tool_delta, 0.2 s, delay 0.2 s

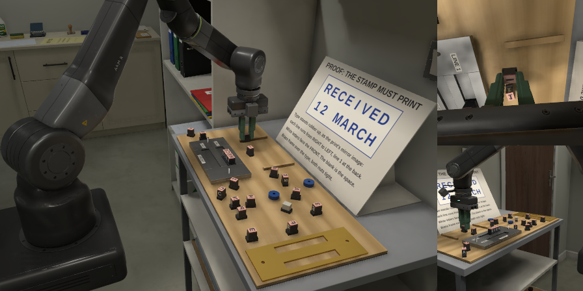R 84 500 1030, 0 100 0, 96 0 28, 17. Base. Camera 554, 0 46 89, 100 0 0

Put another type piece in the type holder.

R496489472500500546495 B500500500
